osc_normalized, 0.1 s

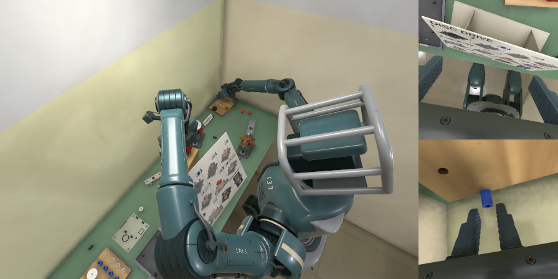R 658 -537 57, 66 -13 -74, 19 98 0, 21. L 393 138 432, 0 0 -100, 0 -100 0, 110. Base. Camera 127 376 958, 34 -50 -80, -84 -55 -1

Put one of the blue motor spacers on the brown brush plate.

[0.001, 0.002, -0.028, 0.000, 0.000, 0.000, 0.62, 0.000, 0.000, 0.000, 0.000, 0.000, 0.000, -1.00, 0.000, 0.000, 0.000]
